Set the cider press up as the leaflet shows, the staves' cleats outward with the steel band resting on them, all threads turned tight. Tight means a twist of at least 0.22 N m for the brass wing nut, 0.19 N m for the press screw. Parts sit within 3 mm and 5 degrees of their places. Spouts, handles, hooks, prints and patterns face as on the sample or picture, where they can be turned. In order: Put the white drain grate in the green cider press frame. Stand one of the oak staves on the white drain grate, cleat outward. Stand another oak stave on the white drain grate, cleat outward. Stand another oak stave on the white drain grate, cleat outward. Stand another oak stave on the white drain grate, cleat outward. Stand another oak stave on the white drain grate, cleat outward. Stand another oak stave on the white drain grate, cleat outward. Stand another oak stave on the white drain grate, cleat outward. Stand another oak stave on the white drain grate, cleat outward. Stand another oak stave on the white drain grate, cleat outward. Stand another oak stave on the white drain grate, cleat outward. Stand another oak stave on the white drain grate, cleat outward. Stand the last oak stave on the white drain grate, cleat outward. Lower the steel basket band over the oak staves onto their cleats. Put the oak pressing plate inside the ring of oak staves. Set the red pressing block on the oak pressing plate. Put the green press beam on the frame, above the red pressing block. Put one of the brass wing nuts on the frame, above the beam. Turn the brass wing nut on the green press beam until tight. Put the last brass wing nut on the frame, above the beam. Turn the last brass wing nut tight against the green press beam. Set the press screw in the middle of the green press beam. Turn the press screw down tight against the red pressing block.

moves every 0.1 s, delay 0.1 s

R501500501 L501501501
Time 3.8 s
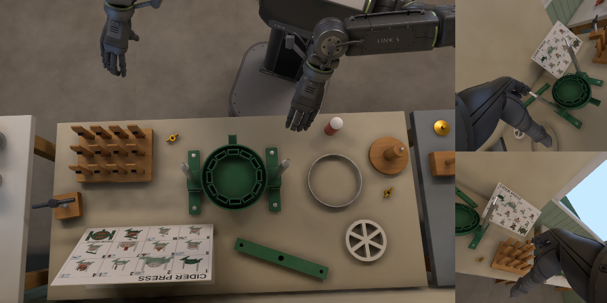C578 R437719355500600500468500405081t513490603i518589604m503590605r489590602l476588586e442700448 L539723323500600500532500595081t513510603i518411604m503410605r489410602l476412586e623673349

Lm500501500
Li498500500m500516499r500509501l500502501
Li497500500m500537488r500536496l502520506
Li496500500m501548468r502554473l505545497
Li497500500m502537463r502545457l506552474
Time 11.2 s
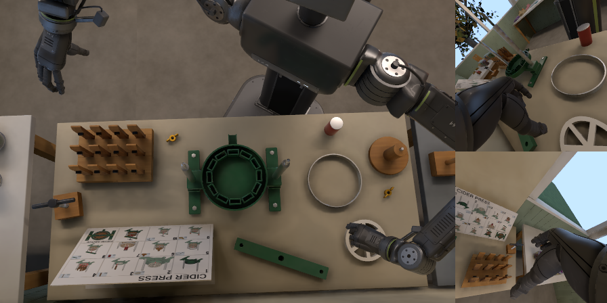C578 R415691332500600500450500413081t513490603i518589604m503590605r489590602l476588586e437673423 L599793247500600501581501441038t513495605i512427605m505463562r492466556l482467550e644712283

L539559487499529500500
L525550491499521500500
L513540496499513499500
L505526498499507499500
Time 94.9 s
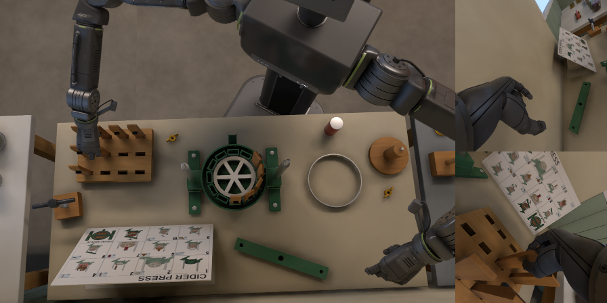C578 R395794314479598498510500400008t514532603i519552603m503552602r492533555l482533550e420715399 L583724233492599494576510564032t513491604i513430606m505464562r491466556l482468550e654711297

Rt499508498
hold
hold
hold
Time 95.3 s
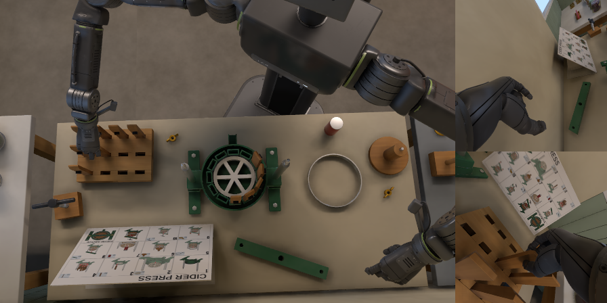C578 R395794314479598498510500400007t513532603i519552603m503552602r492533555l482533550e420715399 L583724233492599494576510564032t513491604i513430606m505464562r491466556l482468550e654711297

R500488500
R501474500500499500500
R503462500500495500500
R508456500500489500500
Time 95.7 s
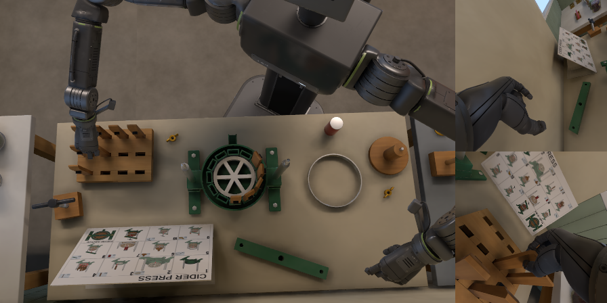C578 R395788314478598498511500401007t513532603i519552603m503552602r492533555l482533550e420713401 L583724233492599494576510564032t513491604i513430606m505464562r491466556l482468550e654711297

R524453499500476500500
R542452498500463500500
R560454495500453500500
R572459494500447500500
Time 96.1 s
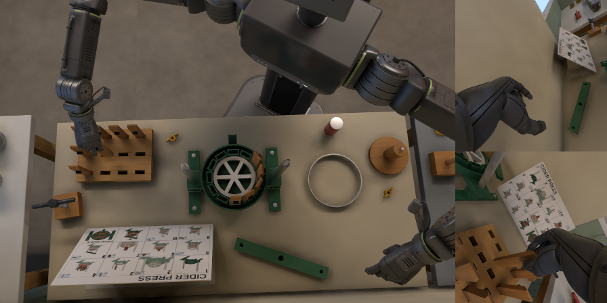C578 R406773313480598491543501410008t513532603i519552603m503552602r492533555l482533550e421711405 L583724233492599494576510564032t513491604i513430606m505464562r491466556l482468550e654711297

R580464493500444500500e496492488
R584468493500443499500e494492479
R586472493500443499500e495492469
R588475493500443499500e494492459
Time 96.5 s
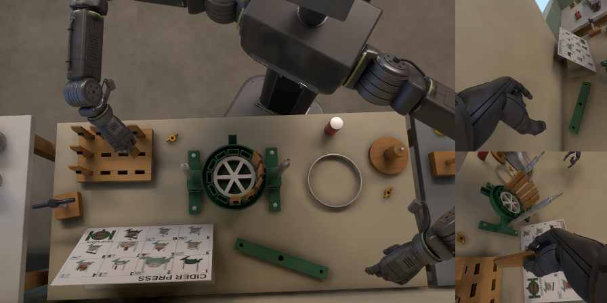C578 R432761310488597481587501452007t513532603i519552603m503552602r492533555l482533550e420708400 L583724233492599494576510564032t513491604i513430606m505464562r491466556l482468550e654711297

R588477493500443499500e495492449
R589479493500443499500e497493441
R589482494500443499500e501494433
R589486495501443499500e508489422
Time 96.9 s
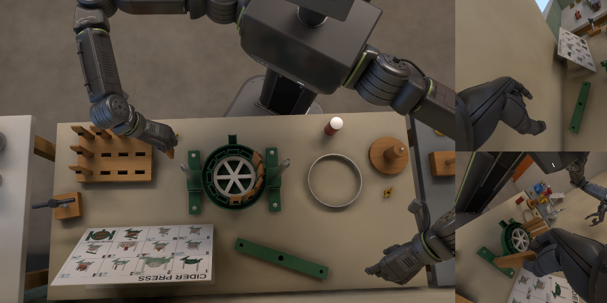C578 R461754308502597477599501513007t513532603i519552603m503552602r492533555l482533550e419706383 L583724233492599493576510564032t513491604i513430606m505464562r491466556l482468550e654711297

R589492496501443499500e517477415
R588498498501444499500e528471410
R585508501500444499500e538471411
R581518504500447499500e547478414
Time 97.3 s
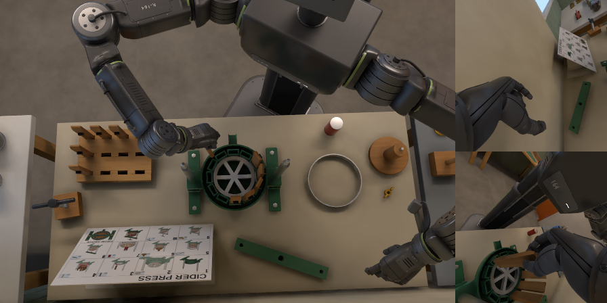C578 R489752307515597483573501569007t513532603i519552603m503552602r492533556l482533550e426698355 L583724232492599494576510564032t513491604i513430606m505464562r491466556l482468550e654711297

R571527506500458499500e547491427
R559533506500473499500
R539535505500486499500
R522533504
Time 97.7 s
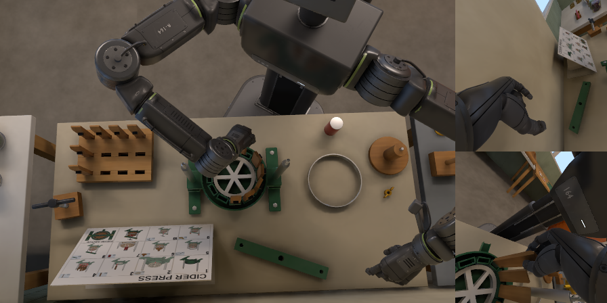C578 R510762309520597491542500591007t513532603i519552603m503552602r492533556l482533550e440698335 L583725232492599494576510564032t513491604i513430606m505464562r491466556l482468550e654711297

R509524503
hold
hold
hold
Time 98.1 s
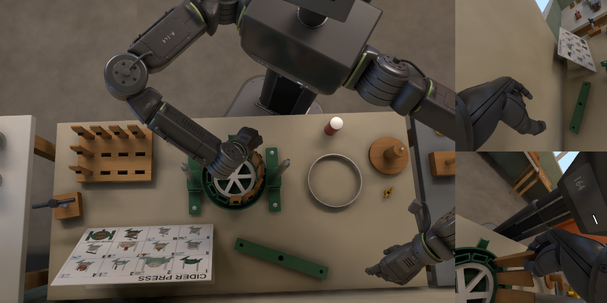C578 R512767309521597491540500592007t513532603i519552603m503552602r492533556l482533550e441702333 L583724232492599494576511564032t513491604i513430606m505464562r491466556l482468550e654711297

hold
R499501501
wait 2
R499501502
hold
R499501502
hold
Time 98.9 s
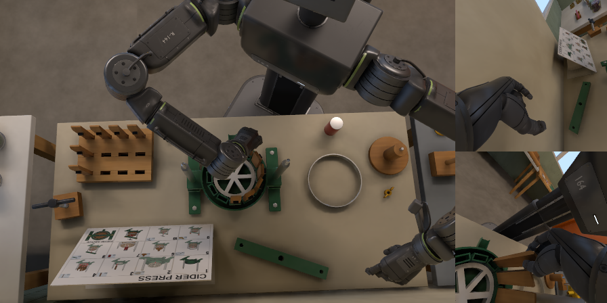C578 R512768309521597491540500592007t513532603i519552603m503552602r492533556l482533550e441702333 L583724232492599494576511564032t513491604i513430606m505464562r491466556l482468550e654711297

hold
R500501501499502502500
R500501502496504504500
R500501503495505505500
R500502503496504504500e501489501
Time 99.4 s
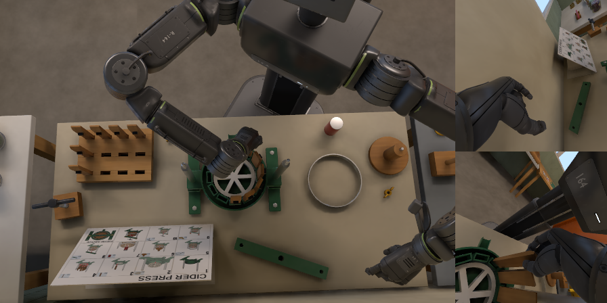C578 R512768309518598487543504590007t513532603i519552603m503552602r492533556l482533550e441700334 L583724232492599494576511564032t513491604i513430606m505464562r491466556l482468550e654711297

R500504502
R500506501
R500507501
R499508501
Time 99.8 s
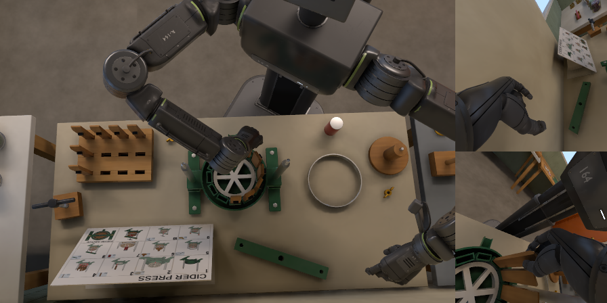C578 R512769309515598485545506589007t513532603i519552603m503552602r492533556l482533550e441699333 L583724232492599494576511564032t513491604i513430606m505464562r491466556l482468550e654712297

R499508502
R500509502
R500508501
R500508501
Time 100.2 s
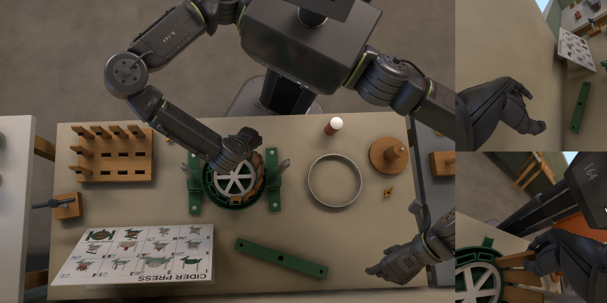C578 R512772309515598485545506589007t513532603i519552603m503552602r492533556l482533550e441701333 L583724232492599494576511564032t513491604i513430606m505464562r491466556l482468550e654712297

R500508501
R500508501
R500508501
R500508501
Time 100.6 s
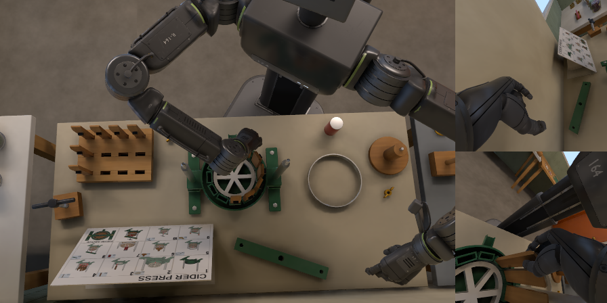C578 R512774309515598485545506589007t513532603i519552603m503552602r492533556l482533550e442702333 L583724232492599494576511564032t513491604i513430606m505464562r491466556l482468550e654712297

R500509502
R500509502
R500508502
R499506501
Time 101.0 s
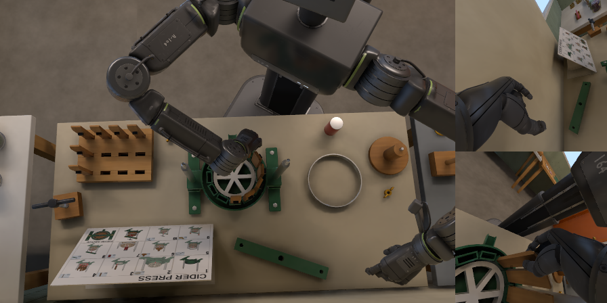C578 R512777309515598485545506589007t513532603i519552603m503552602r492533556l482533550e442704332 L583724232492599494576511564032t513491604i513430606m505464562r491466556l482468550e654712297

hold
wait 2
R500502501t500504499i500498500m500498500
R500500501t501500500i500500501m500500501
R500489501t500499500i500501500m500501500e500490501
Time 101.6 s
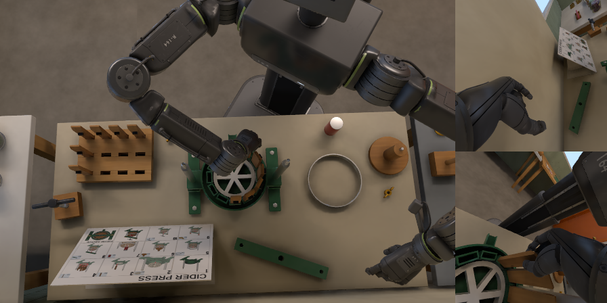C578 R512777309515598485545506589008t513532603i519552604m503552602r492533556l482533550e442704332 L583724232492599494576511564032t513491604i513430606m505464562r491466556l482468550e654712297

R499476501t500498500i500502500m500502500e498482504
R498466502500504500500t500498500i500502500m500502500e494478509
R494463503500509500500t500497500i500503500m500503500e489476516
R479467506499520501500t500493500i500504500m500504501e477476533
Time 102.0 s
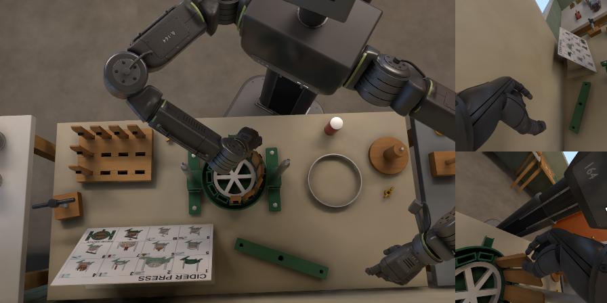C578 R511768309515598485548507587013t513529604i519555604m503554602r492533556l482533550e440698335 L583724232492599494576511564032t513491604i513430606m505464562r491466556l482468550e654711297

R460474509499531502500t500492501i500504501m501504502e466479552
R440482513500541502500t500493501i501502501m502503502e457483574
R426490516500548502500t500495501i501501501m502502502e457491589
R418496518500551502500i501501500e464499596
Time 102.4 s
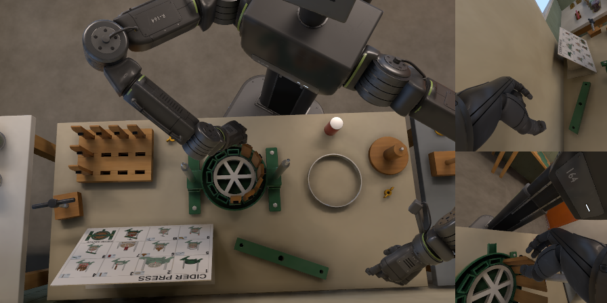C578 R494761312505598480579509561025t513521604i520558605m504558604r492533556l482533550e428693355 L583724232492599494576511564032t513491604i513430606m505464562r491466556l482468550e654711297

R415501518500552502500m501501501e473505599
R415505518501552502500i500501500
R414507518501552502500
R414509517502552503500
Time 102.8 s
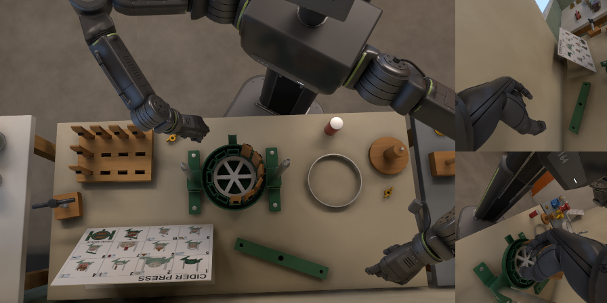C578 R466761317492598481599510508027t513520605i520559605m505559605r492533556l482533550e420696386 L583724233492599494576511564032t513491604i513430606m505464562r491466556l482468550e654711297

R413511517502553503500
R413513517502553503500e508527558
R412515516502553503500
R411516516503553502500
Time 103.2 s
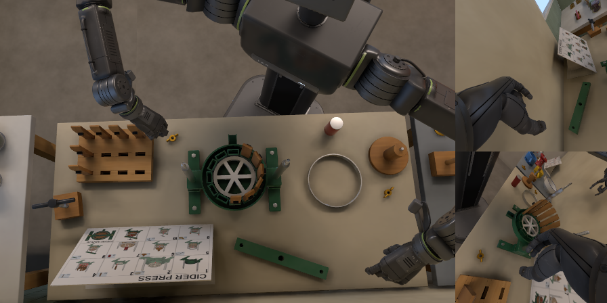C578 R438765322481598491587512451028t513520605i520560605m505559605r492533556l482533550e421704406 L583724233492599494576511564032t513491604i513430606m505464562r491466556l482468550e654711297

R411518516503553502500
R412521516503553502500
R415523515503552502500
R427525513503547502500
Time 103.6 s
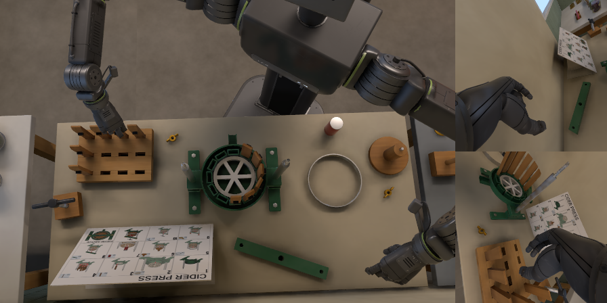C578 R410771327480598507545515412028t513520605i520560605m505559605r492533556l482533550e423707413 L583724233492599493576511564032t513491604i513430606m505464562r491466556l482468550e654711297

R442526510502540501500
R463527506502528501500
R480527504501517501500
R492520501
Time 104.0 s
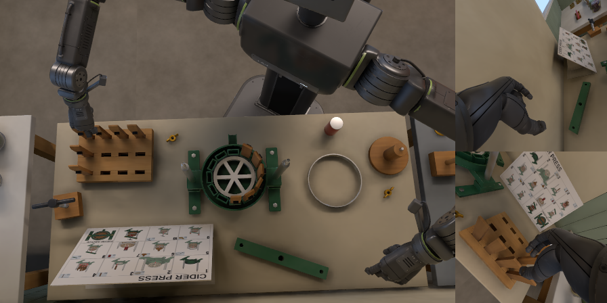C578 R395779329484598515510517402028t513520605i520560605m505559605r492533556l482533550e422708410 L583724233492599493576511564032t513491604i513430606m505464562r491466556l482468550e654711297

hold
hold
R500502501500500501500
hold
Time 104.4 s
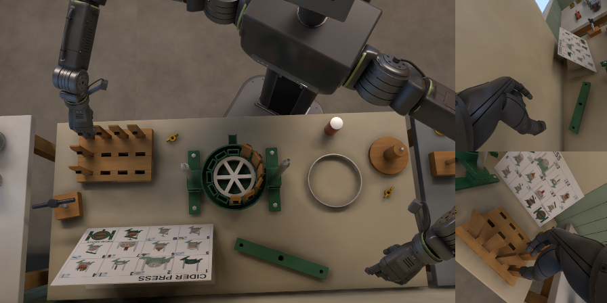C578 R394782329484597516507517402028t513520605i520560605m505559605r492533556l482533550e422708409 L583724233492599493576511564032t513491604i513430606m505464562r491466556l482468550e654711297

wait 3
R501500500
R502500500
hold
hold
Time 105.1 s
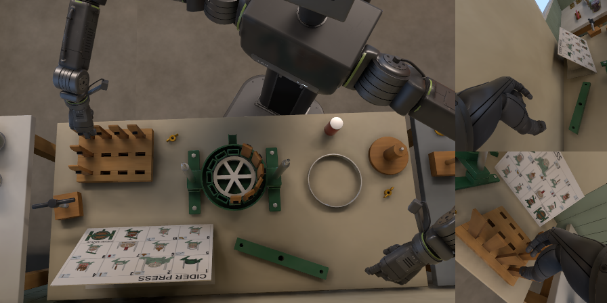C578 R395782329484597516507517402028t513520605i520560605m505559605r492533556l482533550e422708409 L583724233492599494576511564032t513491604i513430606m505464562r491466556l482468550e654711297

hold
R500509500
R500517500
R500525500
R501527500
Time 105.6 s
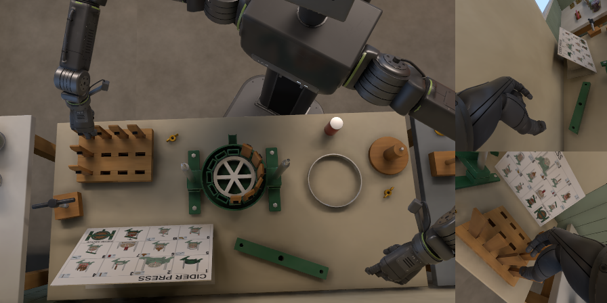C578 R394785329484597516507517402028t513520605i520560605m505559605r492533556l482533550e422709408 L583724233492599493576511564032t513491604i513430606m505464562r491466556l482468550e654711297

R501527500
R501524501
R501517501
hold
